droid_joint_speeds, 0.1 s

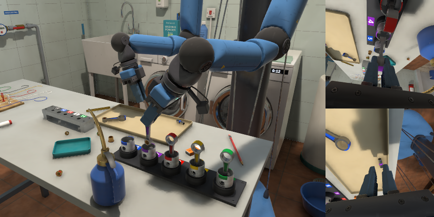R joints 18 -6 105 18 -110 -118, 365 -238 76, -8 34 -94, -97 -25 0, 16. L joints -9 23 76 33 -88 -70, 587 11 145, 8 -57 -82, 99 15 0, 14. Torso joints 791. Base. Camera 1036 437 441, -70 -59 -40, -64 77 0

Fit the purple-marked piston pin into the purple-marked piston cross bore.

[-0.01, -0.01, -0.02, 0.00, 0.02, 0.00, 0.83, 0.00, 0.00, 0.00, 0.00, 0.00, 0.00, 1.00, 0.000, 0.000, 0.000, 0.00]
